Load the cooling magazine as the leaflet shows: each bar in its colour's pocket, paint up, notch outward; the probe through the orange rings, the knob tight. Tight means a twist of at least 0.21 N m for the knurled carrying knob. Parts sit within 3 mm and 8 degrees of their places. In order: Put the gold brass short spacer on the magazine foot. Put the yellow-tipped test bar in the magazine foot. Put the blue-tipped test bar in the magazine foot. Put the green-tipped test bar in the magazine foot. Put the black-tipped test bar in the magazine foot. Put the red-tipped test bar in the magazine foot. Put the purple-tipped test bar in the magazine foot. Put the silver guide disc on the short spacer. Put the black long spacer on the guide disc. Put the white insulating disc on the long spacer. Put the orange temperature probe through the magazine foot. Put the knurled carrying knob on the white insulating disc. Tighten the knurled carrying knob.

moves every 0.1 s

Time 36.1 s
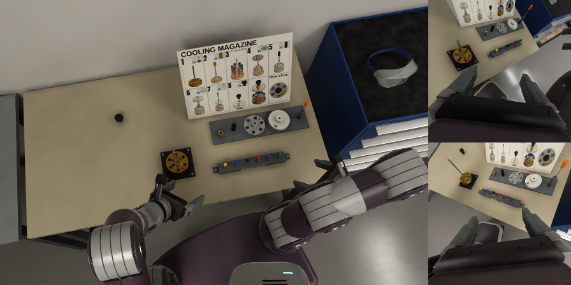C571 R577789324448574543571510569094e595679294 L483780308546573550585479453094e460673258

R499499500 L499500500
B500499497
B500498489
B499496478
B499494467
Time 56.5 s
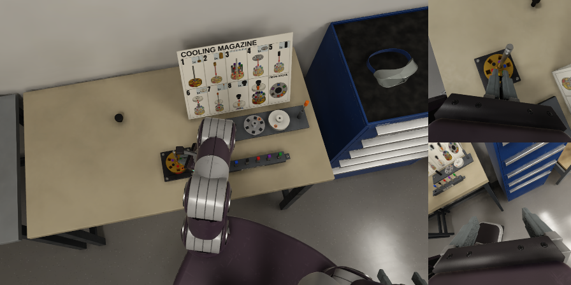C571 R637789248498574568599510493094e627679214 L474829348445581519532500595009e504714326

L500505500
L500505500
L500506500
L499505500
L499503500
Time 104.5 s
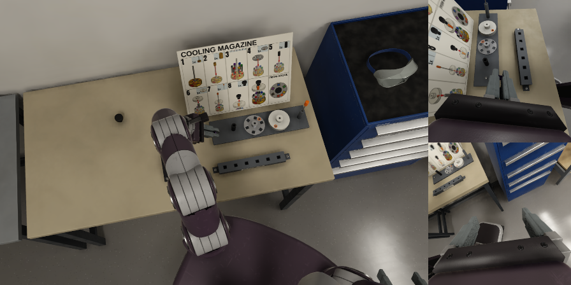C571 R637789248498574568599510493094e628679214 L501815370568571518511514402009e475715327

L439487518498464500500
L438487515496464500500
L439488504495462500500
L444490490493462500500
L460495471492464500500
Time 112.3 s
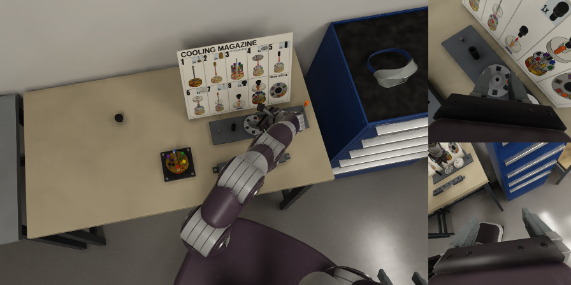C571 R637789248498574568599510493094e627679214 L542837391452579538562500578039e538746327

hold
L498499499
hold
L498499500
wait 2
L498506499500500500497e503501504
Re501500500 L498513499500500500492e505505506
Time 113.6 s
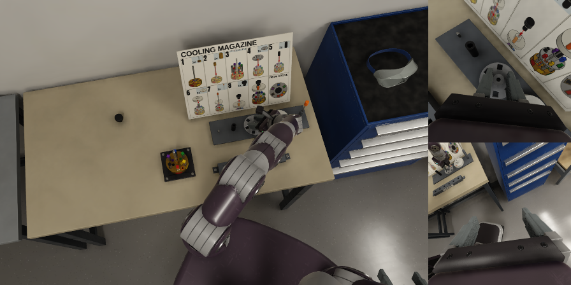C571 R637789248498574568599510493094e627679214 L542843391452579538562500578031e540749329

hold
hold
L499500499500500500483
hold
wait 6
L498491500
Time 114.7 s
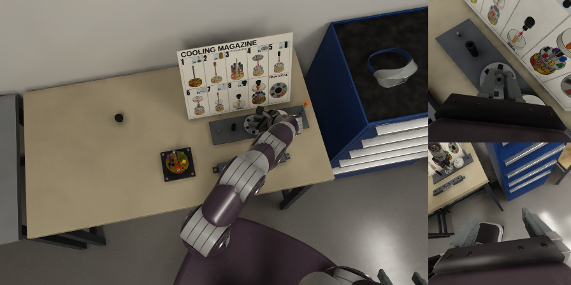C571 R637789248498574568599510493094e627679214 L542843391452579538562500578023e540749329

L498482499
L497476498499502500500
L494476496498506501500
L488478493497512501500
L483480489495518501500
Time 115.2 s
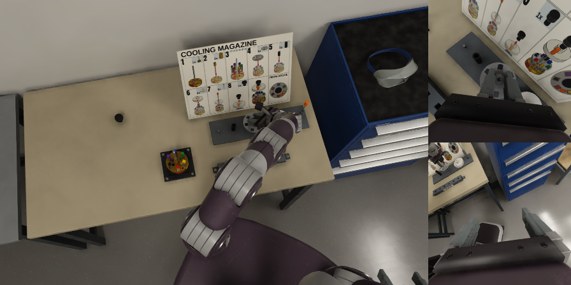C571 R637789248498574568599510493094e627679214 L540832390455580541570502571023e537736327

L475482483491526502500
L469485477488533504500
L465486473485536504500
L462485470484537503500
L460484468485537500500
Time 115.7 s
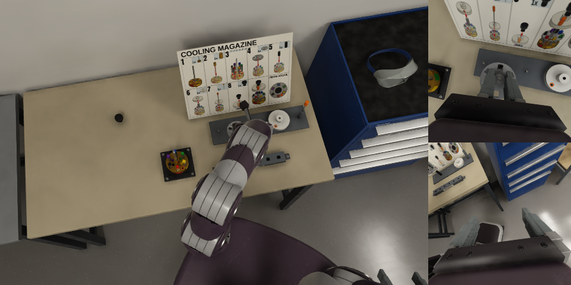C571 R637789248498574568599510493094e628679214 L524823378477587543597517516023e521714320

L459483466486537497500
L457482464488536494500
L457481463492533492500
L458480464496529489500e455478477
Re501499499 L458480465499525487500e457481484
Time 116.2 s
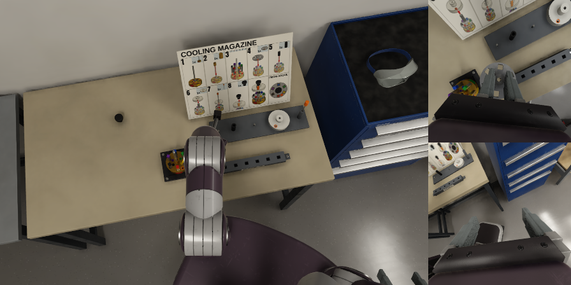C571 R637789248498574568599510493094e628679214 L501813359513594532588504453023e496698308

Re499500500 L459480468504522487500e457485488
Re497500501 L462481472509518487500e458489490
L467482477511514489500e462493491
Re501499499 L473486482510510491500e467497492
L481490488508507494500
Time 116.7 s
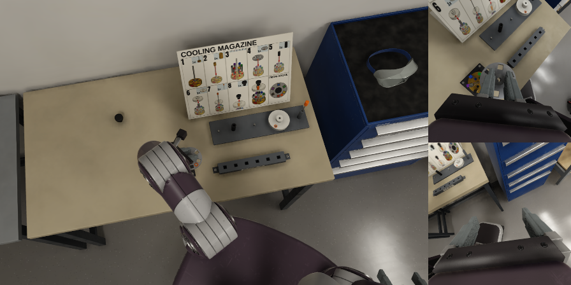C571 R637789248498574568599510493094e628679214 L482804344542583537569497428023e475692301

L487493493507504497500
L493497497504502499500
L498499499
hold
hold
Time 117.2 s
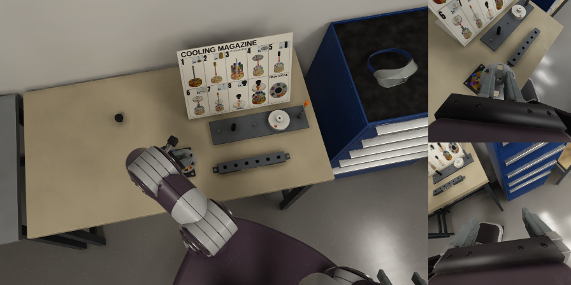C571 R637789248498574568599510493094e628679214 L479802342546579540566500425023e472693299

hold
hold
L500500501
hold
hold
L500500500
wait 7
L492500508
L484500515500499501500
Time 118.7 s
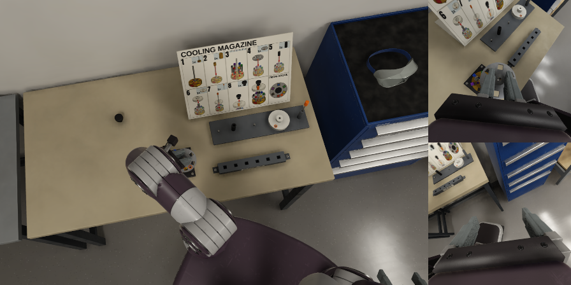C571 R637789248498574568599510493094e628679214 L478802343546579540566500425023e471694300

L481500519
L481500519501499501500
L485501514501499501500
L491503507
L496504503500499501500
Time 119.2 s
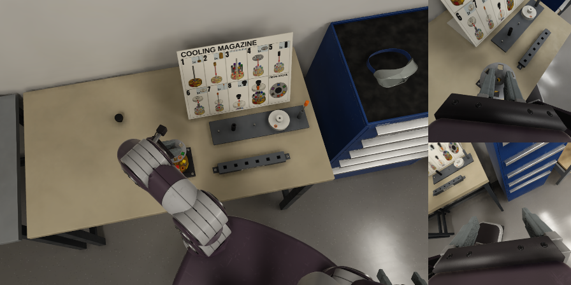C571 R637789248498574568599510493094e628679214 L469803351545579541567501426023e467696304

L499505501
hold
hold
L500500500
hold
hold
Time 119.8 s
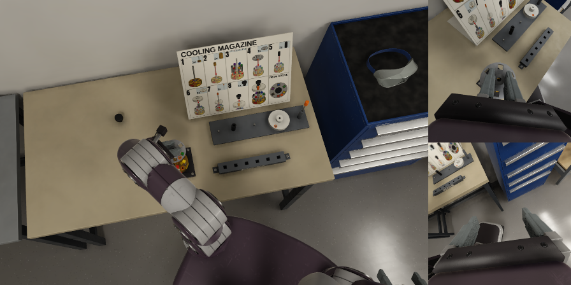C571 R637789248498574568599510493094e628679214 L469805351544580541567501426023e466697305

hold
L500508500
L500518500
L500527500
L500532500
L500531500
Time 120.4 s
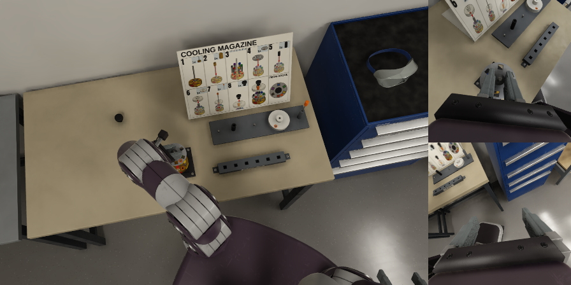C571 R637789248498574568599510493094e628679214 L469816351545580541567501426023e463706308

L500526500
L500519500
L500512500
hold
L500501500
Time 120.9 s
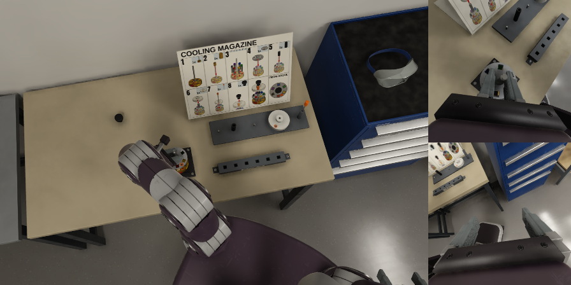C571 R637789248498574568599510493094e628679214 L469825351544580541567501426023e461714310

hold
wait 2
L500502500
L500504500
L500505500
L500505500
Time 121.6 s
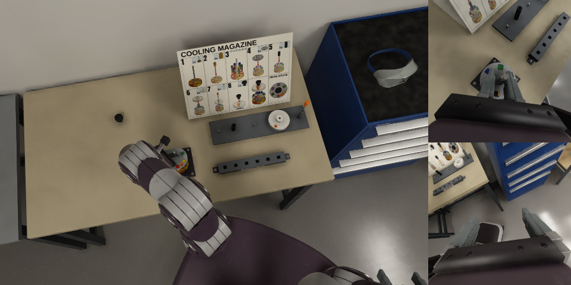C571 R637789248498574568599510493094e628679214 L469827351544580541567501426023e460716310

L500505500
L500505500
L500505500
L500503500
L500501500
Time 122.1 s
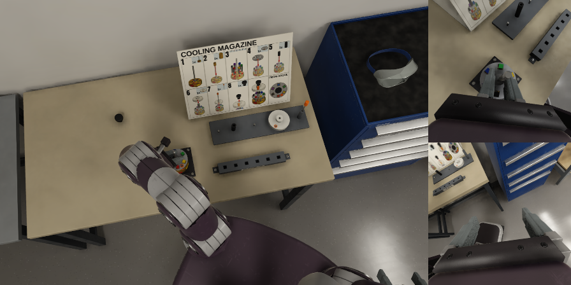C571 R637789248498574568599510493094e628679214 L469829351544580541567501426023e460718311

L500499500
hold
hold
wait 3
L500500500500500500510
L500500500500500500506
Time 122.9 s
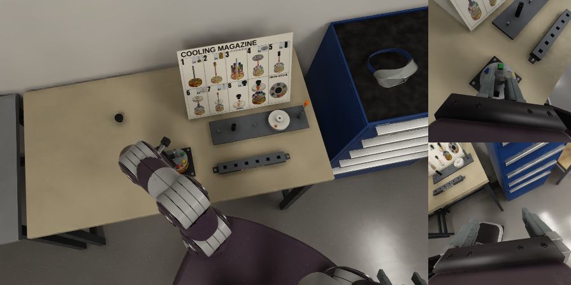C571 R637789248498574568599510493094e628679214 L469830351544580541567501426032e460718311

hold
hold
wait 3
L497489498500498500500
L495477496500496500500
L496464497500495500500
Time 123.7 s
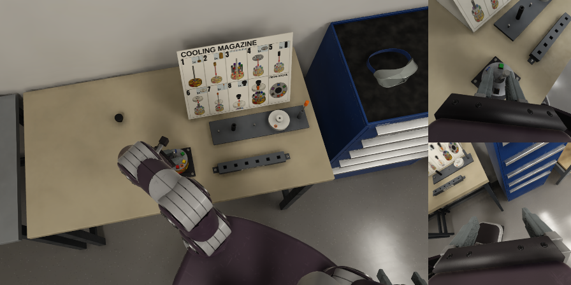C571 R637789248498574568599510493094e628679214 L468825350543580543570501428029e460714309

L501457503500496500500
L515467519500499501500
L531483535500503501500
L539494544500504500500
L541500545500503500503
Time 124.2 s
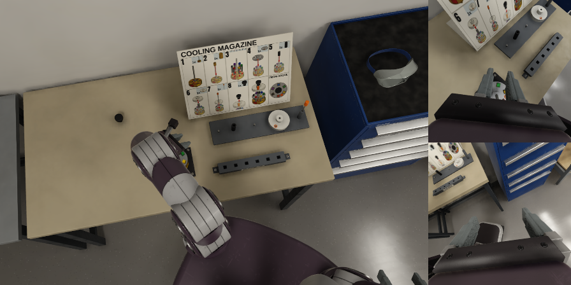C571 R637789248498574568599510493094e628679214 L478811362541581543570503429029e471703312

L544506542500502500500
L546511537
L548517530
L549523524501499499500
L548528518501498498500
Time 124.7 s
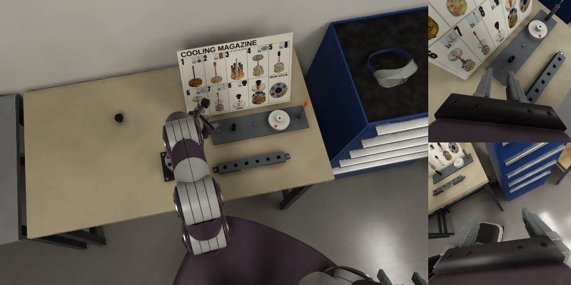C571 R637789248498574568599510493094e628679214 L503819381541581542569502428032e486711325

L544529514
L537526509501499498503
L531520507501499498500
L521514504
L513509502500499499500
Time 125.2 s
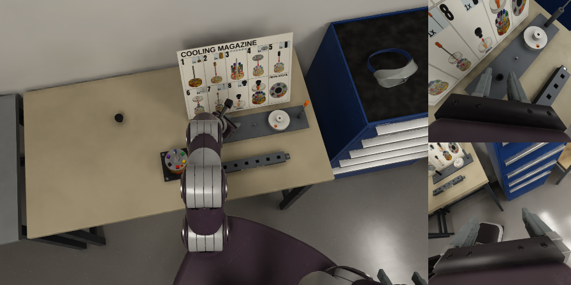C571 R637789248498574568599510493094e628679214 L522832387543579543571500429035e497724329

L506504501
hold
hold
hold
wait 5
L499509499500500500495
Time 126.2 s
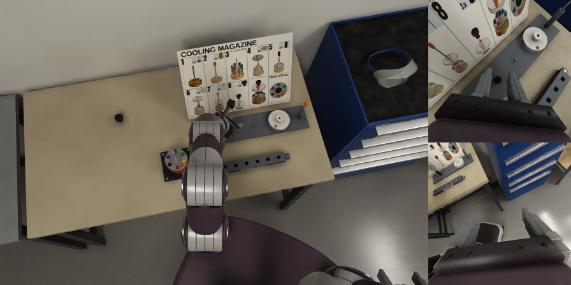C571 R637789248498574568599510493094e628679214 L524833387543579543571500430035e498726330

L499518500500500500490
L499519500
L499514500
L499507500
hold
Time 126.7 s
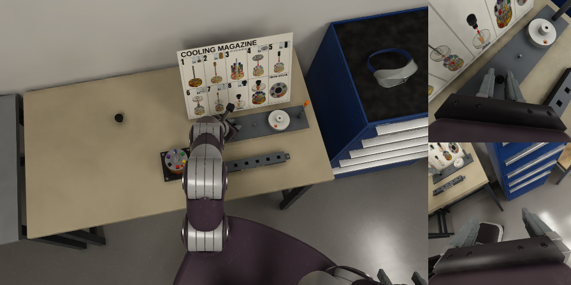C571 R637789248498574568599510493094e628679214 L524841387543579543571499430025e498733331

hold
L500500499
hold
hold
L499500500501500500484
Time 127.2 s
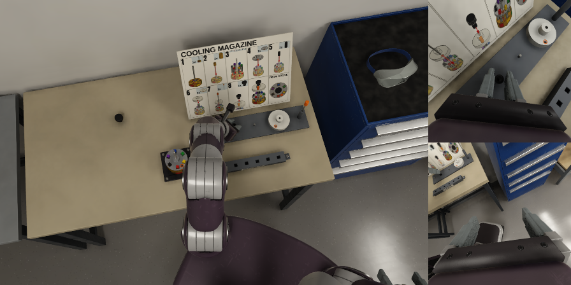C571 R637789248498574568599510493094e628679214 L524841387543579543571500430025e498733331

hold
hold
hold
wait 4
L500491499
L499482499
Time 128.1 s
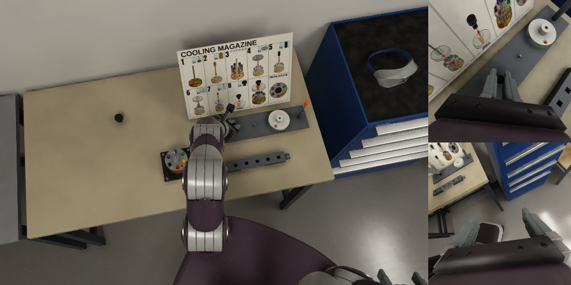C571 R637789248498574568599510493094e628679214 L524840387543579544571500430017e498732330

L495477496
L490474493
L482468487
L474462482
L469458479500500501500
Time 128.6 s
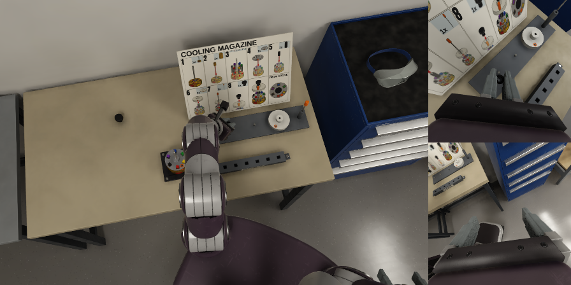C571 R637789248498574568599510493094e628679214 L516824382543579545572501430017e494717324

L467457477
L467457476499499500500
L466459476499498499500
L462464475499497500500
L459471473499495500500
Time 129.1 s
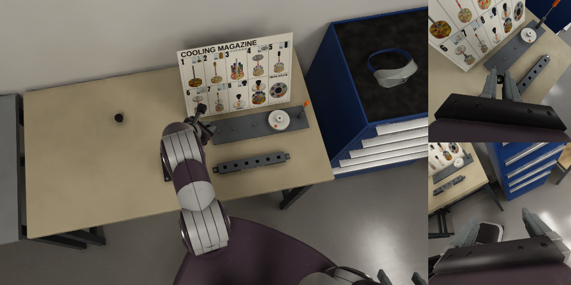C571 R637789248498574568599510493094e628679214 L497802369540579546574502433017e485696310

L455479471499493500500
Re499500500 L453487470499491500500e480483482
L453494470499490500500
L455499472499489500500
L463505477499491499500
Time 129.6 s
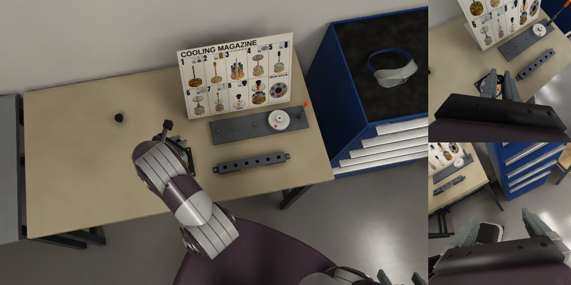C571 R637789248498574568599510493094e628679214 L473795352532579552584501446017e475688299

L473510483499493500500
L484512490
L494511496499498500500
hold
L500502501
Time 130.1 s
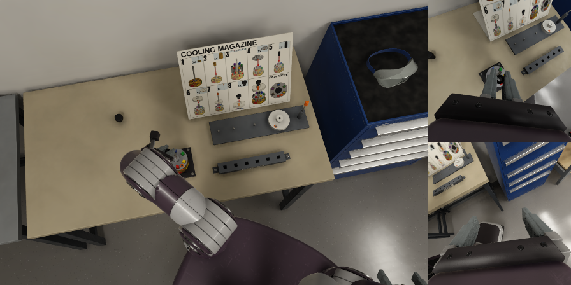C571 R637789248498574568599510493094e628679214 L465800347529579554588500452017e470691297

hold
hold
hold
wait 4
L505500506500500501500
L509501511
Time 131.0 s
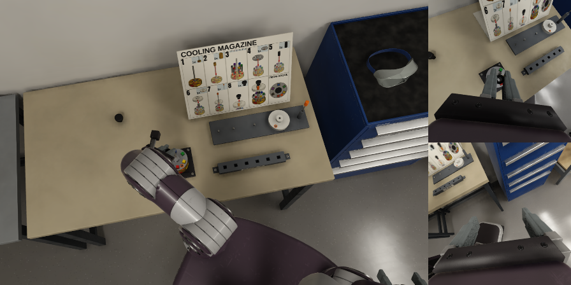C571 R637789248498574568599510493094e628679214 L466800348529579553588500452017e471692298

L509502510501500501500
L506503507
L502504503
L500505500
L499504500
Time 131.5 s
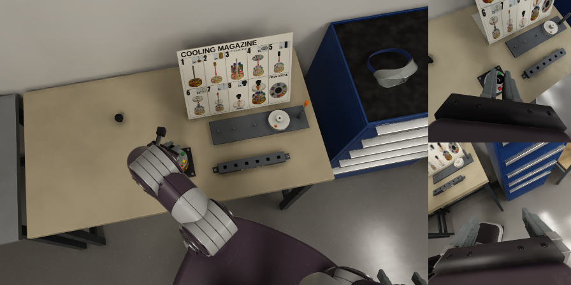C571 R637789248498574568599510493094e628679214 L469802351528579554588501452017e472693300

hold
hold
hold
hold
L500510500
L500521500
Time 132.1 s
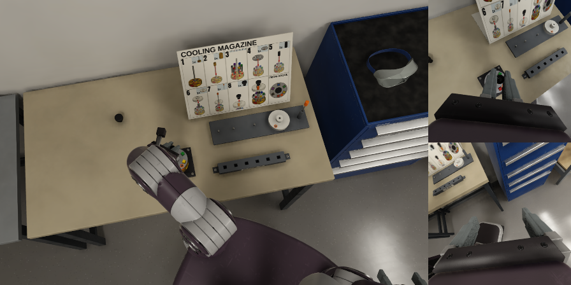C571 R637789248498574568599510493094e628679214 L469804351528579554588501452017e471695301

L500530500
L500533500
L500529500
L500522500
L500514500
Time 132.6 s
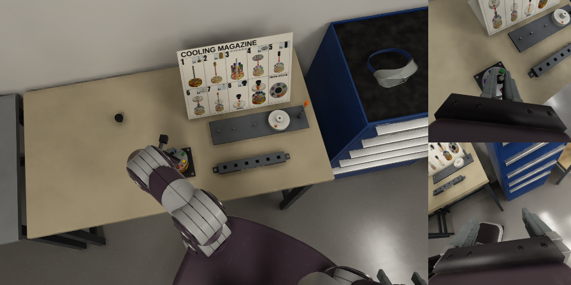C571 R637789248498574568599510493094e628679214 L468820351529579554588501452017e467708305

L500509500
L500504500
hold
hold
L500500500500500500510
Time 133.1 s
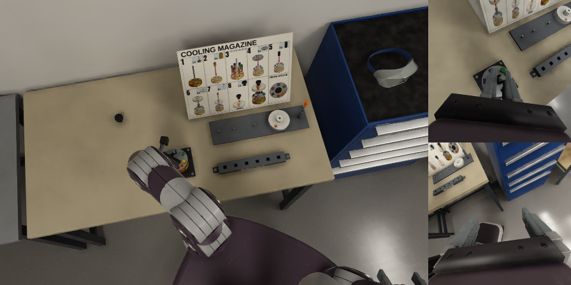C571 R637789248498574568599510493094e628679214 L468822351528579554588501452017e467710305

L500500500500500500509
hold
hold
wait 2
L498489496500498500500
L496477492499496500500
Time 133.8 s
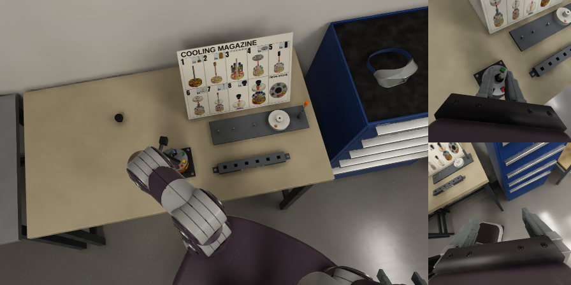C571 R637789248498574568599510493094e628679214 L468819350527579555589501454026e467709304

L496466486498494499500
L499461481496493498500
L513469476492493496500
Re499500500 L529483476488494495503e515470497
Re498500500 L543499490486501497500e517483514
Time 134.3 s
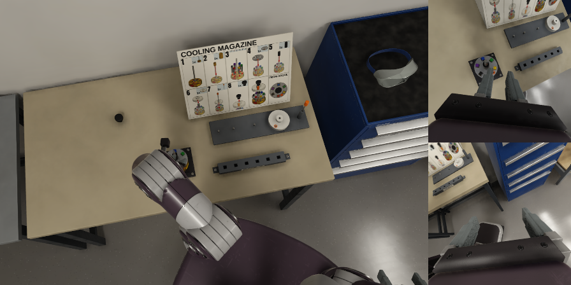C571 R637789248498573568599510493094e628679214 L475805339525585547593492465029e474691297

L551512507486509500500e523497528
L553518519489513503500e527508533
L551517526493513505504e531510534
L549516529497511505500
L549516531499508505500
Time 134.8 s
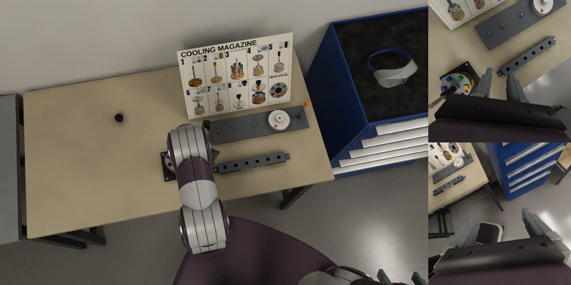C571 R637789248498574568599510493094e627679214 L503814352525593528586492449033e490694313

L549516531501505505500
L548516532503502505503
L548516533504500504500
L549515534505498503500
L548515535507495501500
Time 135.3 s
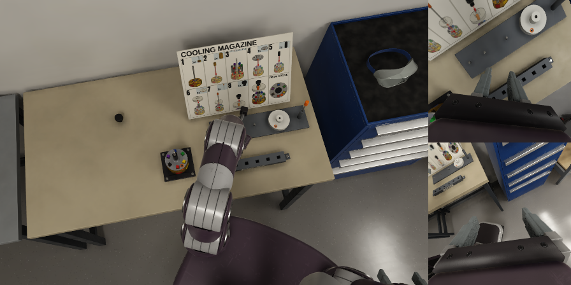C571 R637789248498574568599510493094e627679214 L530823370517593533586502448036e509706321

L549515535508492500503
L549514535509491498500
L549514534511490496500
L548513534511489495500
Re501500500 L545511532511489494503e520547496
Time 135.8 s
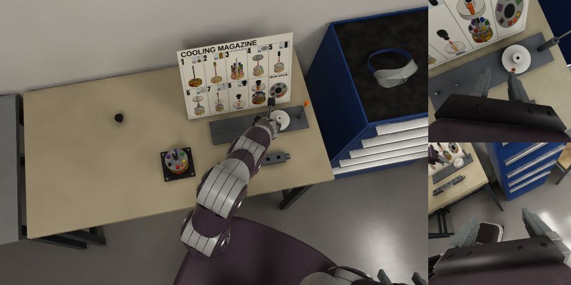C571 R637789248498574568599510493094e627679214 L556832388513586550594505466042e523729318

Re502500500 L539510527509490493500e519538501
Re502500500 L532508522508491494500e516531502
L522504516506494495500
L514502510504496496500
L506500505
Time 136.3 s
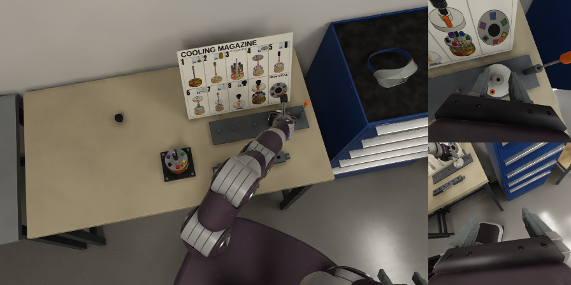C571 R637789248498574568599510493094e627679214 L569836397513579559598500478042e531743320

hold
hold
hold
hold
L499506499501500500497
L498512499501500500493e501509502
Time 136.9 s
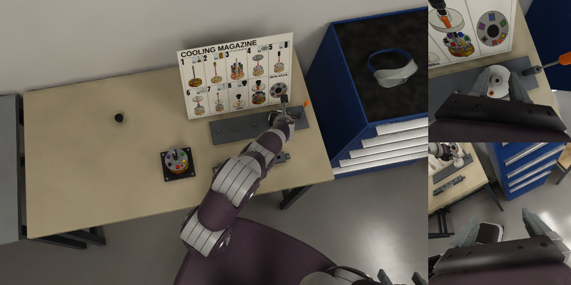C571 R637789248498574568599510493094e627679214 L569837397513579560598500478039e531745320

L498512499
L499508499
L499504499
hold
L499499500
hold
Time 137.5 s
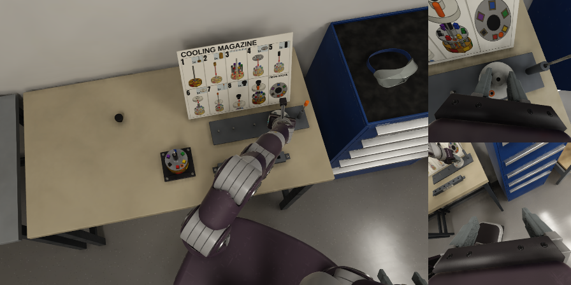C571 R637789248498574568599510493094e628679214 L569841397513579560598500478035e531748320

hold
L499500500500500500483
Le502497503
hold
hold
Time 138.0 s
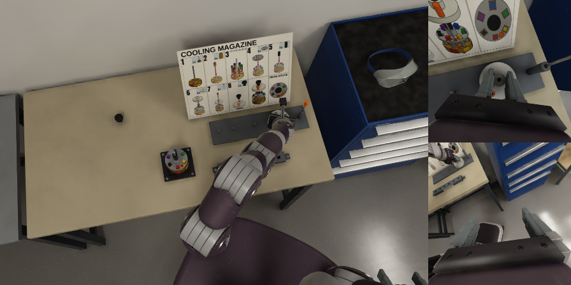C571 R637789248498574568599510493094e628679214 L569841397513579560598501478027e532748321

hold
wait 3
L499490499
L497481498500499499500
L488477494499496500500
L476478490497492501500
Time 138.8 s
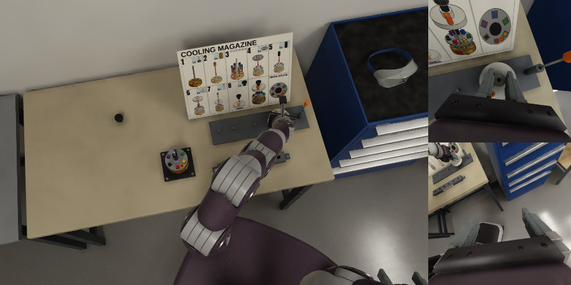C571 R637789248498574568599510493094e628679214 L567835396512579560598500480027e531741320

L460479484496487501500
Re499500500 L447479478495483502500e486462493
Re498500500 L440479475495480503500e487458496
L439479474495479503500
L439479474496478503500
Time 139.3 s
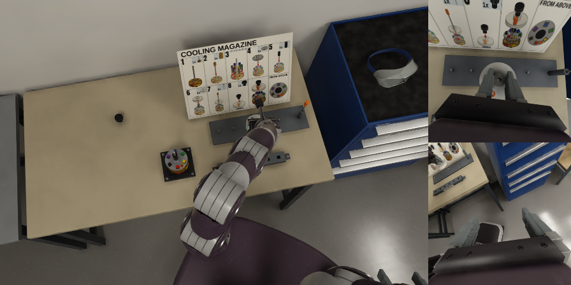C571 R637789248498574568599510493094e628679214 L541824384493584554599502510027e523722315

L439478474498478503500
L439478474500477502500
L439478473501476502500
L439478473502476502500
L440478474503475502500
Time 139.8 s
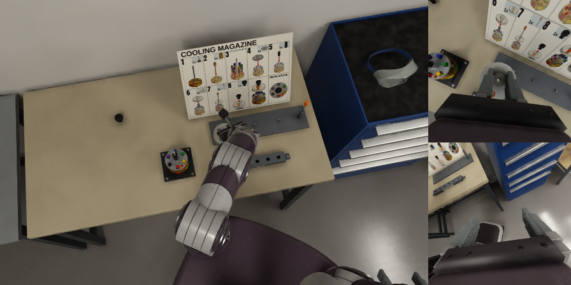C571 R637789248498574568599510493094e628679214 L509812370470583547587503550027e511708307

L441478475504475502500
L443478476504475502500
L451481478504478502500
L461485481503482502500
L472490487501487502500
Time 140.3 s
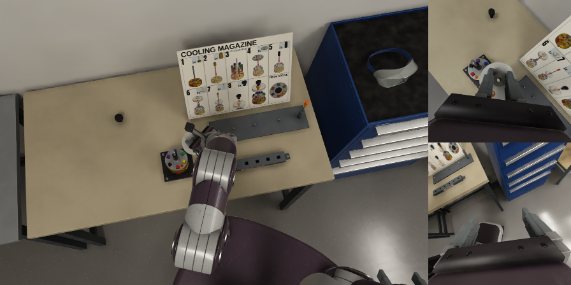C571 R637789248498574568599510493094e628679214 L482802358452580537560500580027e503698301

L482493493501491502500
L490496496500495501500
hold
hold
L500499500
hold
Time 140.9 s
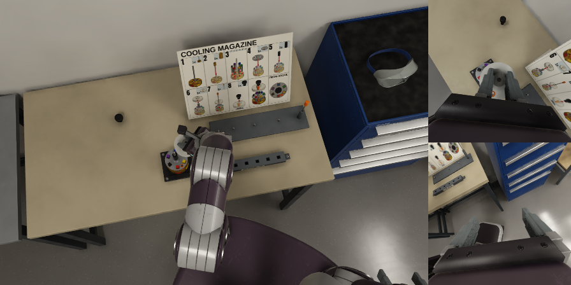C571 R637789248498574568599510493094e628679214 L477801356448579533553500585027e502696302

hold
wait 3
L490499496
L481500492501500500500
L477500490
L477499490
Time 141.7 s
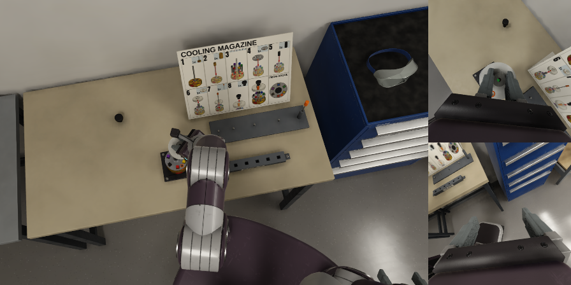C571 R637789248498574568599510493094e628679214 L471801353448579534554499584027e499694302

L483500492500500500500
L492502495e496500503
L497505498e499503506
L499506500e499504507
Le500503504
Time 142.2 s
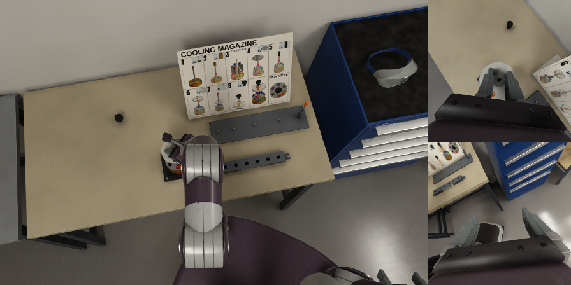C571 R637789248498574568599510493094e628679214 L466803351448579533554499584027e497694303

L500500500
hold
hold
L499508500e500505508
L500516500e500511515
